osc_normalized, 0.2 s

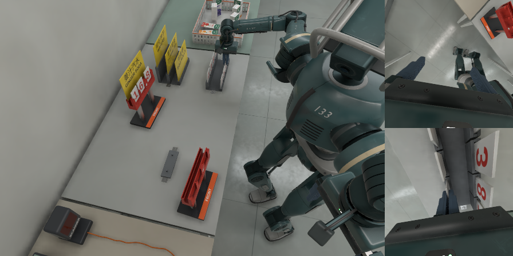R 150 -612 892, -1 0 -100, 87 -49 -1, 3. L 297 339 1308, 0 0 -100, 0 -100 0, 110. Base. Camera 546 397 1822, -10 -57 -82, -96 26 -7

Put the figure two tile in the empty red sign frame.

[0.000, 0.000, 0.156, 0.000, 0.000, 0.000, 1.00, 0.000, 0.000, 0.000, 0.000, 0.000, 0.000, -1.00, 0.000, 0.000, 0.000]
